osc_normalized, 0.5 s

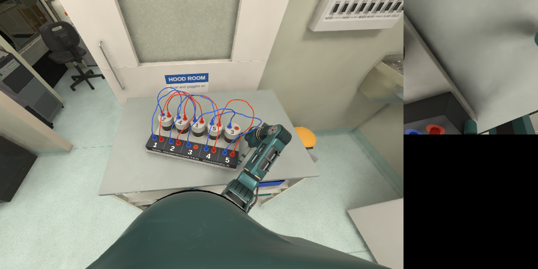R 448 -302 894, 2 8 -100, -97 -23 -4, 148, tips 0 -86 150, 70 40 152, -80 46 147. Base. Head -8 54. Camera 101 -13 1570, 58 -8 -81, -14 -99 0

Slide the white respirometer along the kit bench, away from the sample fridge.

[-0.010, 0.002, -0.035, -0.006, 0.002, -0.022, -0.69, 0.000, 0.115, 0.042, -0.092, -0.052, 0.026, 0.148, -0.083, 0.055, 0.000, 0.000, 0.000, 0.000, 0.000]
